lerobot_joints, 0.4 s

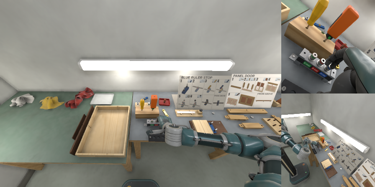R joints 50 58 -89 132 8 -74 87, 421 -129 115, 11 0 -99, 99 0 11, 60, tips 15 9 124, 24 85 125, 6 85 125, -10 41 66, -21 39 60. Torso joints 810. Base. Head 0 45. Camera 133 -4 713, 70 0 -71, 0 -100 0
{"j1.pos": 49.9, "j2.pos": 58.2, "j3.pos": -89.0, "j4.pos": 132.3, "j5.pos": 7.8, "j6.pos": -74.3, "j7.pos": 87.2, "grip.pos": 63, "thumb_x.pos": 14.9, "thumb_y.pos": 9.5, "thumb_z.pos": 124.3, "index_x.pos": 23.6, "index_y.pos": 84.5, "index_z.pos": 125.1, "middle_x.pos": 6.3, "middle_y.pos": 84.7, "middle_z.pos": 125.3, "ring_x.pos": -9.6, "ring_y.pos": 40.5, "ring_z.pos": 65.9, "little_x.pos": -21.3, "little_y.pos": 39.0, "little_z.pos": 59.6, "t1.pos": 809.7, "forward.pos": 0.0, "left.pos": 0.0, "turn_left.pos": 0.0, "pan.pos": 0.1, "tilt.pos": 45.1}

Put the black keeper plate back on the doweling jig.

{"j1.pos": 39.9, "j2.pos": 57.0, "j3.pos": -92.9, "j4.pos": 127.6, "j5.pos": -8.4, "j6.pos": -70.9, "j7.pos": 94.2, "grip.pos": 65, "thumb_x.pos": 15.0, "thumb_y.pos": 8.3, "thumb_z.pos": 124.3, "index_x.pos": 23.6, "index_y.pos": 85.3, "index_z.pos": 125.1, "middle_x.pos": 6.2, "middle_y.pos": 85.5, "middle_z.pos": 125.3, "ring_x.pos": -9.6, "ring_y.pos": 40.7, "ring_z.pos": 66.0, "little_x.pos": -20.8, "little_y.pos": 38.6, "little_z.pos": 59.9, "t1.pos": 809.2, "forward.pos": -0.1, "left.pos": 0.0, "turn_left.pos": 0.0, "pan.pos": 0.1, "tilt.pos": 45.1}
